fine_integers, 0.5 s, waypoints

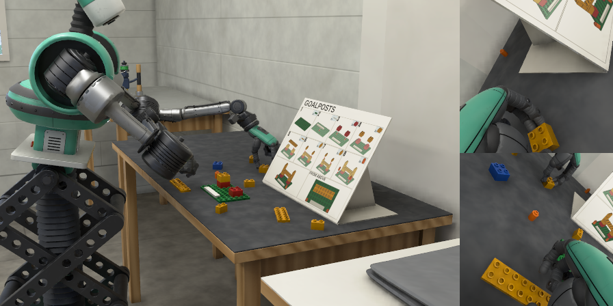R 327 93 24, 0 -1 -100, 97 22 -1, 25, tips 17 19 106, 17 75 108, 6 44 74, -10 40 66, -21 39 60. L 625 226 22, -1 1 -100, -87 50 1, 29, tips 15 -24 125, 23 -67 125, 6 -68 125, -10 -40 66, -22 -39 59. Base. Camera 227 -1587 499, 15 96 -23, 99 -15 0
32653,9286,2378,19535,24510,-205,2490,1666,1931,10597,1664,7475,10760,599,4368,7396,-973,4006,6625,-2123,3924,5981,62525,22571,2232,15691,-27193,-220,2881,1494,-2379,12460,2348,-6746,12548,608,-6774,12520,-973,-4029,6610,-2150,-3876,5926,0,0,0

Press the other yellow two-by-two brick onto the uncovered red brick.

32654,9290,2377,19518,24534,-182,2516,1674,1908,10599,1646,7441,10754,600,4371,7441,-978,4020,6630,-2098,3882,5961,61844,21349,6424,15690,-27192,-221,1110,1828,-5464,11425,2189,-5373,12129,547,-5281,11950,-968,-4024,6091,-2044,-3958,5431,0,0,0
